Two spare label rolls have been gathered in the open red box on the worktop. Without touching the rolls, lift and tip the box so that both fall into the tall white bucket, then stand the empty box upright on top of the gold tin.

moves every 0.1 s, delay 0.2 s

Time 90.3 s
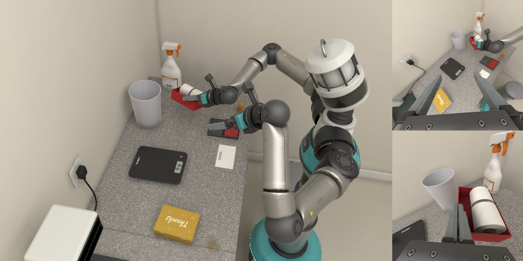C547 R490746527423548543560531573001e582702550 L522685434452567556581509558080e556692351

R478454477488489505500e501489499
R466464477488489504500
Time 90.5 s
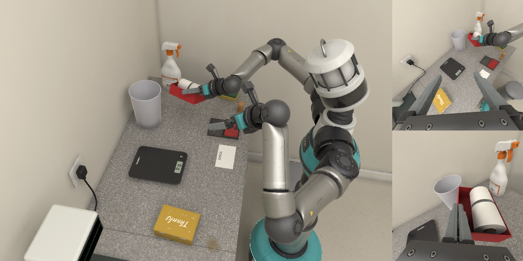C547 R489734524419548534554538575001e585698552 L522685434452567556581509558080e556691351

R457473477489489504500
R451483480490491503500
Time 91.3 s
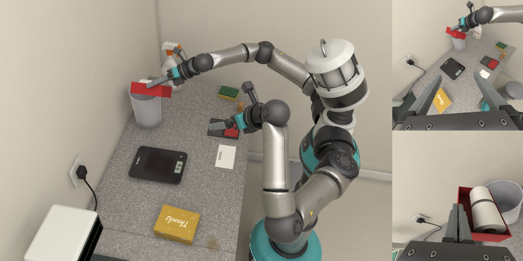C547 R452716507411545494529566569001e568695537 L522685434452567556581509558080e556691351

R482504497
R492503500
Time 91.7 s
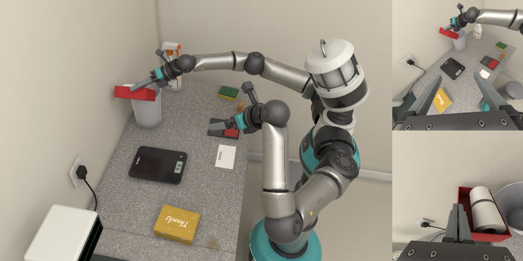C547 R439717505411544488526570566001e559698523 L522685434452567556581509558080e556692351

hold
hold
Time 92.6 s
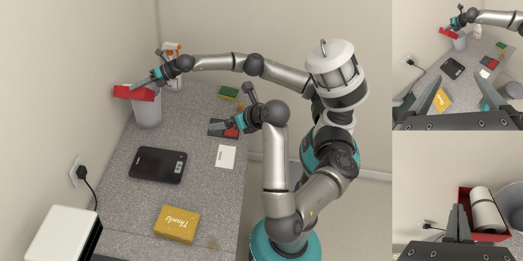C547 R439717506410542486526574562001e559699524 L522685434452567556581509558080e556692351

R504494518483502505500
R504494518483502505500
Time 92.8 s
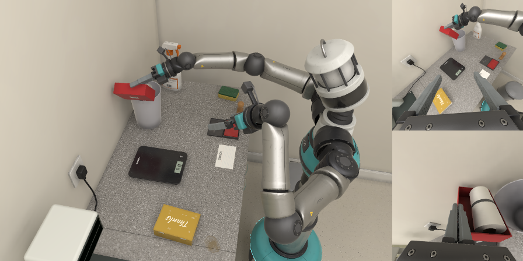C547 R439715509409538483524581553001e560700526 L522685434452567556581509558080e556692351

R505496519484502505500
R505497519484502505500
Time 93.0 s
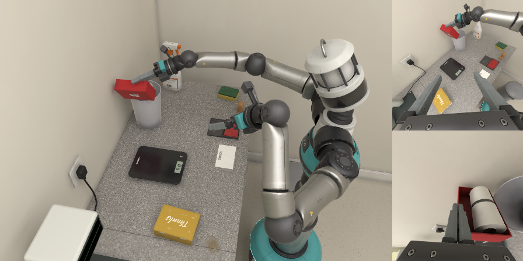C547 R440714513408532480522588541001e562702530 L522685434452567556581509558080e556692351

R504499519483502505500
R504500518483502504500
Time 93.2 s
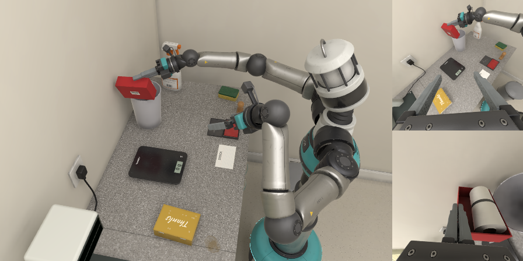C547 R441714518406526478519594530001e564705533 L522685434452567556581509558080e556692351

R504501517483502504500
R504500516483502505500
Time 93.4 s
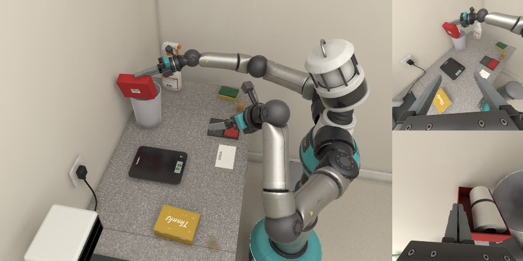C547 R442714522405520476516597517001e566709535 L522685434452567556581509558080e556692351

R504501513483502505500
R503501510483502505500
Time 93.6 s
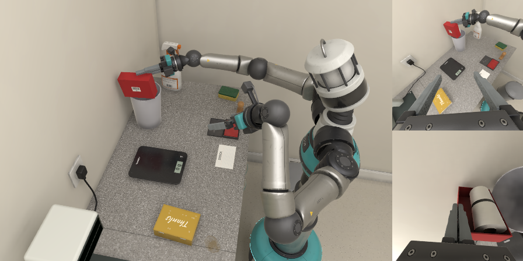C547 R443714526404515475514599504001e567712536 L522685434452567556581509558080e556692351

R502502505484502505500
R500502502483502505500
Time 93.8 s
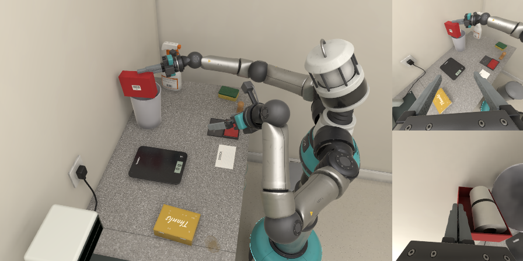C547 R443714529403508475511599491001e568716536 L522685434452567556581509558080e556692351

R500502500483502505500
R500502500483502504500
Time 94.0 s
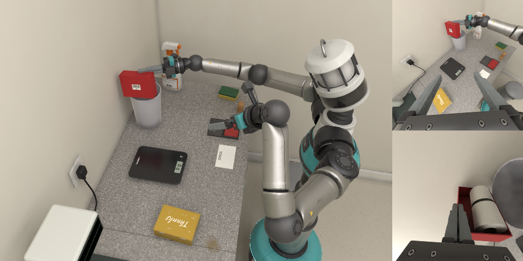C547 R444715530403502476507597478001e569720536 L522685434452567556581509558080e556692351

R501503500484502504500
R501504501486502504500
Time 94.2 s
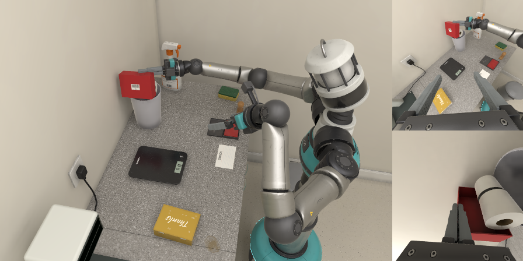C547 R444715530403495478503594466001e569724535 L522685434452567556581509558080e556692351

R501503501489501503500
R501501501492501502500
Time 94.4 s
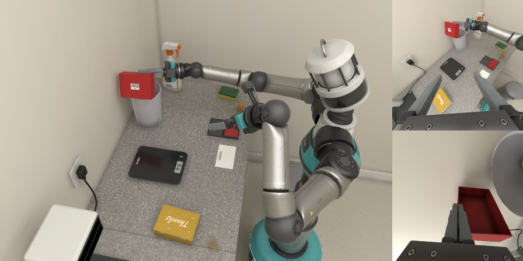C547 R444716530402490481500589455001e569727534 L522685434452567556581509558080e556692351

hold
R500501500
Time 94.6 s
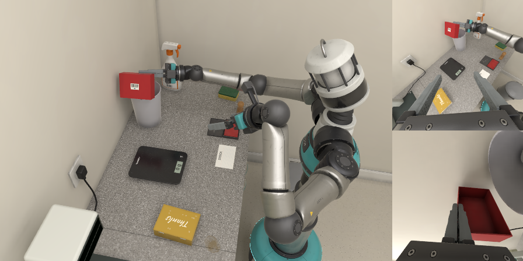C547 R444716531402487482498585448001e569730532 L522685434452567556581509558080e556692351

hold
hold
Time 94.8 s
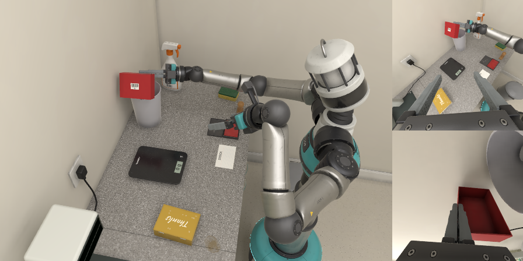C547 R444716531402486483497584446001e569731532 L522685434452567556581509558080e556692351

hold
R501500497501499500500
R502500493503497499500
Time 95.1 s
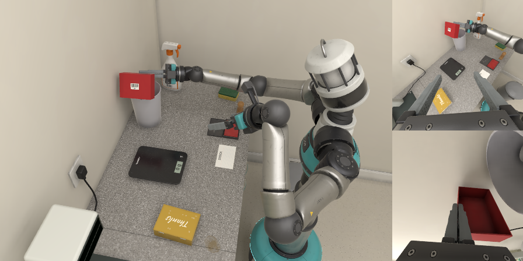C547 R444717531402486483498584446001e569731532 L522685434452567556581509558080e556692351

R504499487507494499500
R507498482510492499500
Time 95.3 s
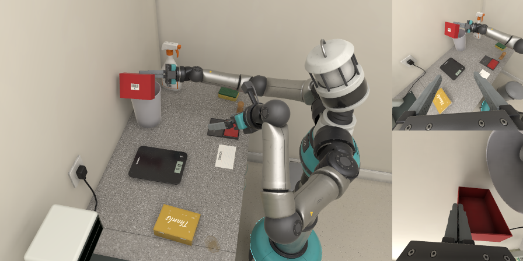C547 R444717530403487482498585447001e569731532 L522685434452567556581509558080e556692351

R509499476512490498500
R511500471514488498500
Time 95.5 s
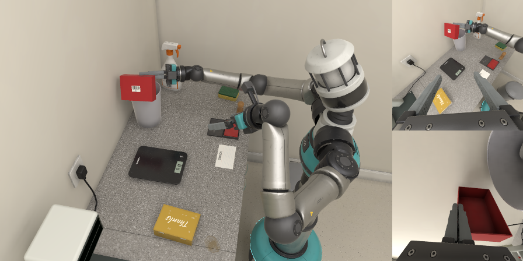C547 R445716527404489476501588453001e570731533 L522685434452567556581509558080e556692351

R512501468514488499500
R512502467514488500500
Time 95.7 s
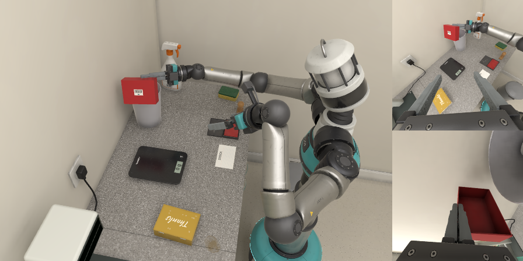C547 R448716521406493468506592461001e571729535 L522685434452567556581509558080e556692351

R512503466515488501500
R513504465515488501500
